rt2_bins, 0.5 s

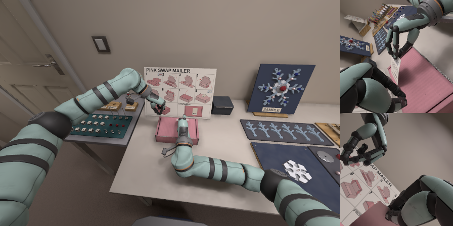R 541 -3 135, 87 0 -49, 49 -1 87, 0, tips 12 33 104, 16 41 105, 3 42 105. L 569 109 147, 0 0 -100, -8 100 0, 0, tips 12 -34 103, 15 -43 105, 6 -37 58. Base. Camera 177 10 541, 71 8 -70, 10 -99 -2

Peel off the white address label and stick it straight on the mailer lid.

0 124 130 113 139 125 125 255 128 128 128 128 129 128 128 128 128 128 128 128 128 128 128 255 128 128 128 128 128 128 128 128 128 128 128 128
